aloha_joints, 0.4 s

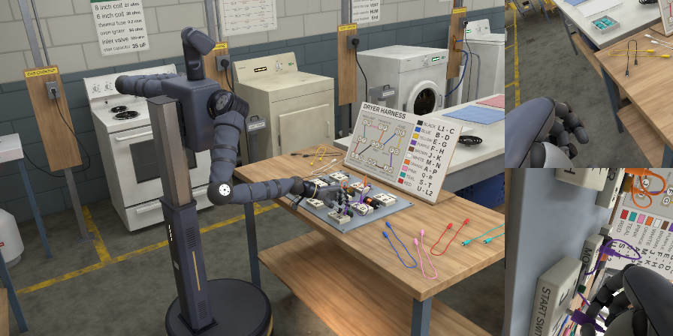R joints -39 25 21 115 -25 -33 -10, 336 -560 45, 19 -87 -45, 97 24 -6, 0, tips 18 36 106, 19 56 108, 7 46 62, -10 43 56, -22 42 51. L joints 80 121 -84 123 119 -51 -12, 320 432 271, -6 -33 -94, -99 17 0, 13, tips 17 -27 106, 18 -67 108, 6 -44 74, -10 -40 66, -21 -39 60. Torso joints 818. Base. Camera -756 -1613 865, 50 78 -38, 82 -57 -8
[1.389, 2.107, -1.471, 2.141, 2.083, -0.889, -0.205, 0.14, 0.017, -0.027, 0.106, 0.018, -0.067, 0.108, 0.006, -0.044, 0.074, -0.010, -0.040, 0.066, -0.021, -0.039, 0.060, -0.681, 0.443, 0.374, 2.000, -0.441, -0.570, -0.167, 0.00, 0.018, 0.036, 0.106, 0.019, 0.056, 0.108, 0.007, 0.046, 0.062, -0.010, 0.043, 0.056, -0.022, 0.042, 0.051, 0.818, 0.000, 0.000, 0.000]

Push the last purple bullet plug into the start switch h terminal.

[1.389, 2.108, -1.469, 2.143, 2.082, -0.889, -0.202, 0.14, 0.017, -0.027, 0.106, 0.018, -0.067, 0.108, 0.006, -0.044, 0.074, -0.010, -0.040, 0.065, -0.021, -0.039, 0.059, -0.679, 0.419, 0.364, 1.997, -0.461, -0.563, -0.167, 0.00, 0.021, 0.058, 0.091, 0.025, 0.034, 0.090, 0.007, 0.046, 0.062, -0.010, 0.043, 0.056, -0.021, 0.041, 0.051, 0.817, 0.000, 0.000, 0.000]
